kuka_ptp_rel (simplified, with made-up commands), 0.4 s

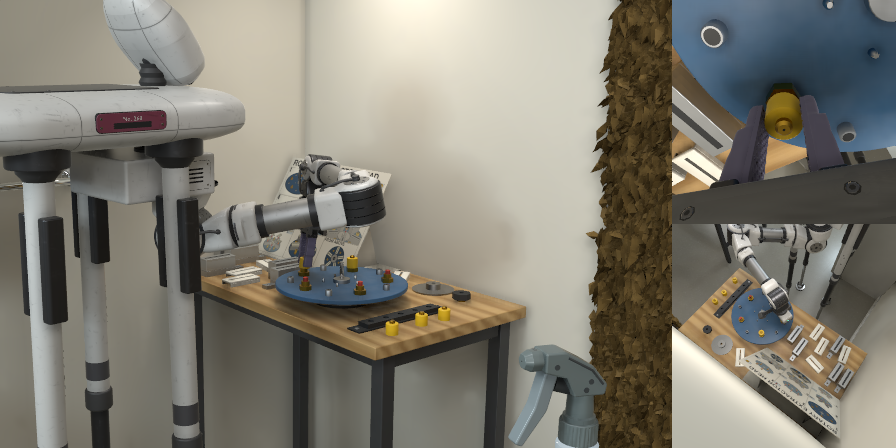R joints 55 101 -82 119 -69 91 -91, 628 57 81, -13 6 -99, -40 -92 0, 26. Torso joints 591. Base. Camera -824 -1472 595, 70 69 -20, 70 -71 1

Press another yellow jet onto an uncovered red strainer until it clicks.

PTP_REL {A1 0.64, A2 -0.06, A3 0.16, A4 1.14, A5 0.02, A6 -0.19, A7 0.47}
GRIP(0.0)
